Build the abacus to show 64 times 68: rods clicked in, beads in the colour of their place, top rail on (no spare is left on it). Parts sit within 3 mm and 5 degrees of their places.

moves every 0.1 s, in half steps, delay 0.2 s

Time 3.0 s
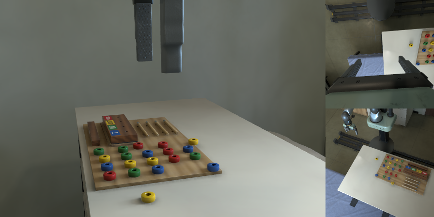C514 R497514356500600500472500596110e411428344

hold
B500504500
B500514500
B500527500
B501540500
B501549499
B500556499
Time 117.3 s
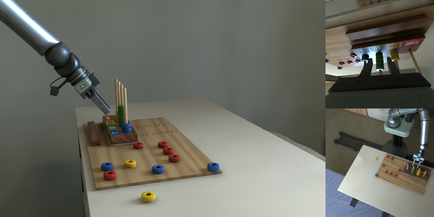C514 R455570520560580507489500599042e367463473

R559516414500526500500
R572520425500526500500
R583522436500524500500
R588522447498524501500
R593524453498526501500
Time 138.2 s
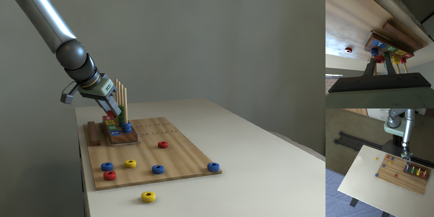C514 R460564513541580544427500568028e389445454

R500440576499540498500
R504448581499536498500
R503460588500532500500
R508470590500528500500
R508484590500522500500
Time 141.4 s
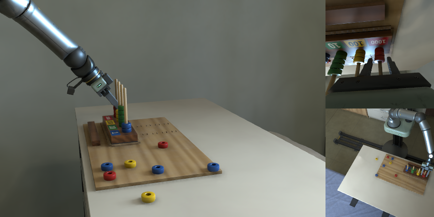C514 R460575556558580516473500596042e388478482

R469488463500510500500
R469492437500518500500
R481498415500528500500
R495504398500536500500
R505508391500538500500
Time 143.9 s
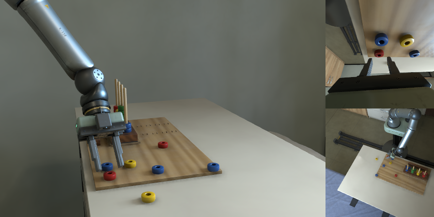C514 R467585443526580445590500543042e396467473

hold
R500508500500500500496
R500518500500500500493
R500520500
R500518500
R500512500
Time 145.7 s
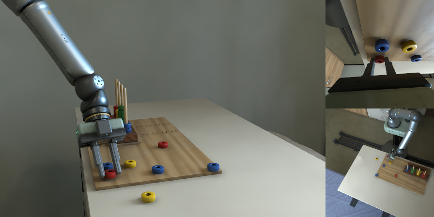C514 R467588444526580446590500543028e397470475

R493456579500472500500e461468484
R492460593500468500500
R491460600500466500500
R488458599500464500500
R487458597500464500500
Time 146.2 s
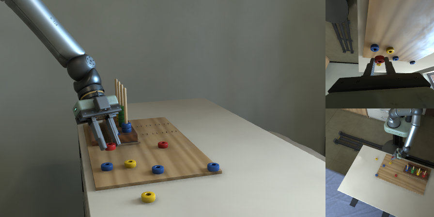C514 R465576463538580453578500563028e388462471

R487456597500464500500
R488456599500464500500
R486456598500464500500
R486456598502464499500
R486458600502464499500
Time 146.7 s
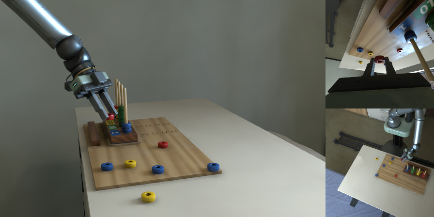C514 R462564491551580469551500586028e379457468

R489460601500464500500
R489460601500464500500
R491462600500464500500
R494464603502464499500
R499468605502464499500
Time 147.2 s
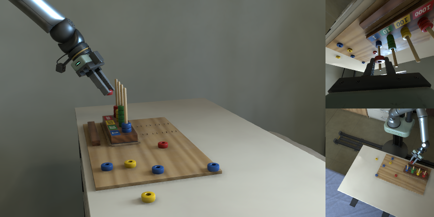C514 R458551521559580490515500599028e377455466

R504472605500464500500
R509482601500464500500
R511490596502466499500
R510498574502474499500
R508506549500482500500
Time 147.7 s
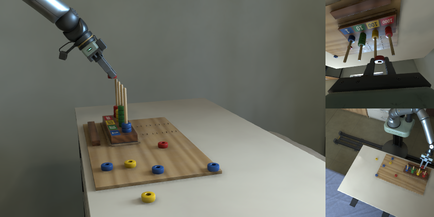C514 R459545547559580509485500599028e383459470

R503510523
R501508506
hold
hold
hold
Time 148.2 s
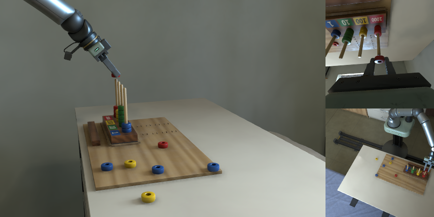C514 R460546557558580515474500597028e387465473

R502502499
R502506499
R502514499
R501524497
R499548498
R500572500
R501588502
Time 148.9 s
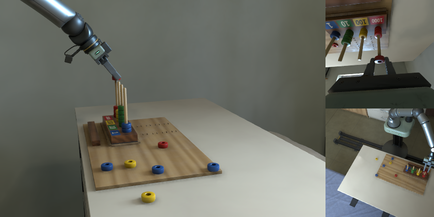C514 R460550556558580515474500597028e387466474

R500586500
R500562500
R500532500502498499514
R500512500
hold
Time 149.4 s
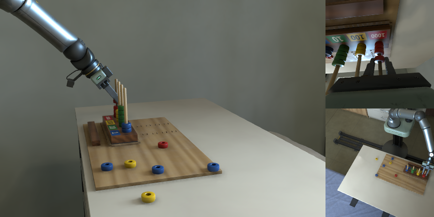C514 R460571556558580515474500597028e386476481

hold
hold
R500500500
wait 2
R488496497
R475492491498498501497
R465490485493486505500
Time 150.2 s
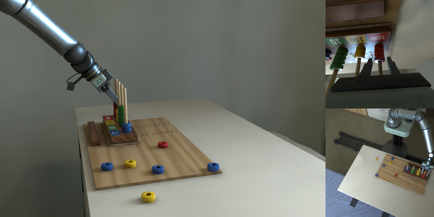C514 R460572556558580516473500596042e386476481

R466494476488474507500
R472502471484462509500
R478512470481450511500
R486518467478446514500
R486518467478446514500
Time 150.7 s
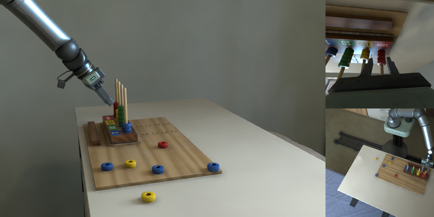C514 R451571550549585521451507587039e390465474

R484516468478446514500
R484516468478446514500
R486516467478446514500
R485518465478446514500
R485518465477446512500
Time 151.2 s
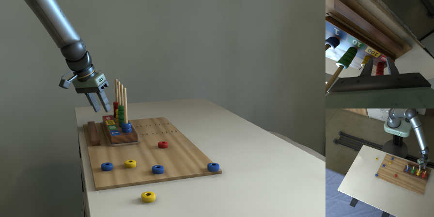C514 R447576541526594522413514547039e410461463

R486518467475446513500
R484518468476446515500
R487518469478448514500
R488520472482456510500
R491520480488468507500
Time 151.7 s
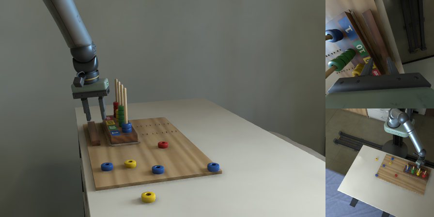C514 R443580532506600508400506495039e426466458

R495518489493482505500
R498512496496494502500
R499508498498498501500
hold
R500500500
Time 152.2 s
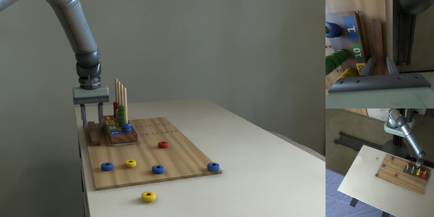C514 R441585528500600500404500474039e429470458

hold
hold
hold
R500512500500500500495
R501524502500500500492
R501528502
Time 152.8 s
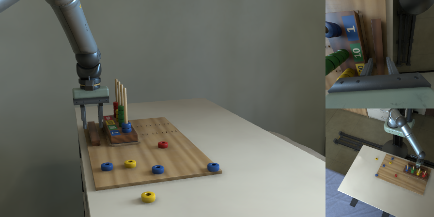C514 R441585528500600500404500473039e429470458

R501526502
R500516500
hold
hold
R500500500500500500469
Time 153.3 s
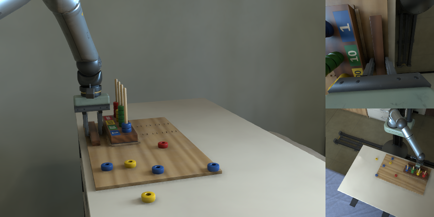C514 R441591528500600500404500473031e430474460

hold
hold
hold
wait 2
R501486502
R503470501
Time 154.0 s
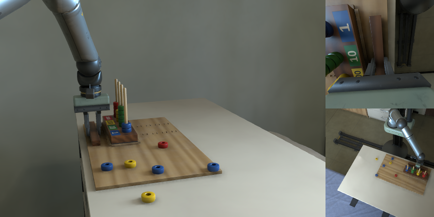C514 R441591528500600500404500473023e430474460

R510444502
R519422505
R532408508
R544404511
R548402514
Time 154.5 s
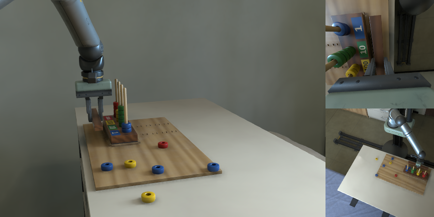C514 R444577529500600500404500473023e429468457

R551402513
R553410512
R554426514
R545456513
R532484508
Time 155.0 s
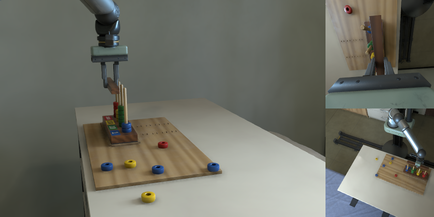C514 R460549533500600500404500473023e430464452

R517500504
R505504502
R500504500
R500502500
hold
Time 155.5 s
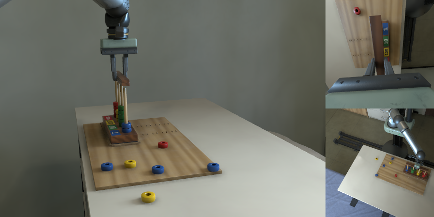C514 R464547534500600500404500473023e431467453

hold
R498502501
R498506501
R498510501
R498512501
R500514500e508506499
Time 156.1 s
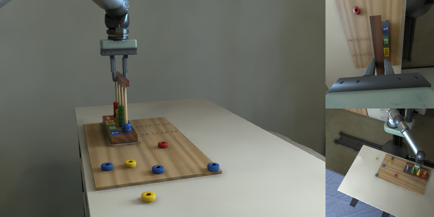C514 R464548534500600500404500473023e431467453

R500514500
R502512499
R498508501
hold
R500504500
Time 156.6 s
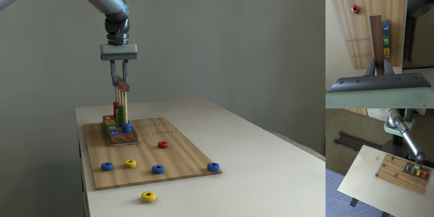C514 R464552535500600500404500474023e433468453

hold
hold
R500504500500500500523
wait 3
R498494501
R498484501
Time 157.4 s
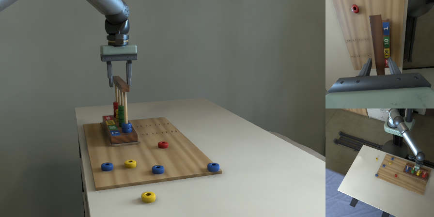C514 R464552535500600500404500474046e433468453

R492472497500500500503
R480458489
R460454478500500500509
R441460469
R430468463500500500509
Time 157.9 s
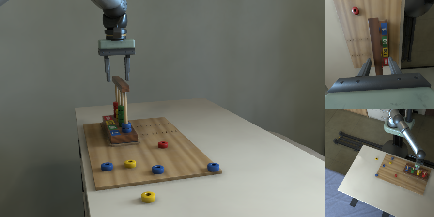C514 R462546534500600500404500474049e431465451

R427474462
R438480468500500500503
R458486479
R477492488
R491498495
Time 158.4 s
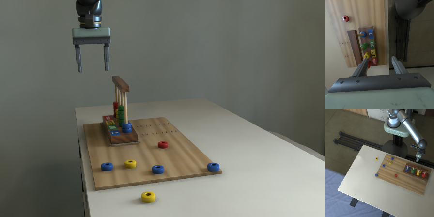C514 R443537524501600501404501473070e420448440

hold
hold
hold
hold
hold
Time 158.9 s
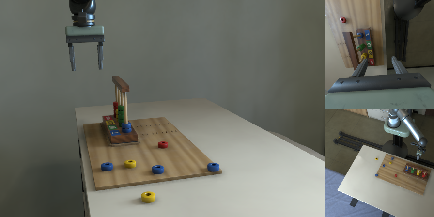C514 R441537523500600500404500474070e419448440

hold
hold
hold
hold
hold
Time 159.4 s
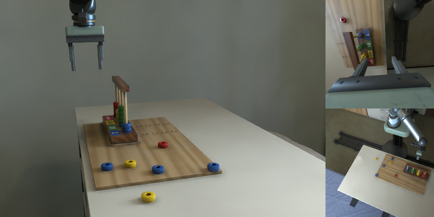C514 R441537523500600500404500473070e419448440

done
